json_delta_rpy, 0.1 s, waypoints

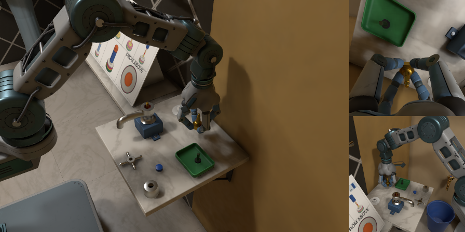R 617 -170 55, 0 0 -100, 20 98 0, 25, tips 0 -22 156, 22 0 157, 0 22 157, -22 0 157. Camera 245 -700 705, 34 63 -69, 88 -47 1

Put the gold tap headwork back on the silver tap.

{"arm": {"position": {"x": -3.1, "y": 2.7, "z": 21.8}, "rotation": {"roll": 0.0, "pitch": 0.1, "yaw": 5.1}, "grip": 0.06, "thumb": {"thumb_x": 0.0, "thumb_y": 15.0, "thumb_z": -8.0}, "index": {"index_x": -26.0, "index_y": 0.0, "index_z": -14.0}, "middle": {"middle_x": 0.0, "middle_y": -26.0, "middle_z": -15.0}, "ring": {"ring_x": 27.0, "ring_y": 0.0, "ring_z": -15.0}}}
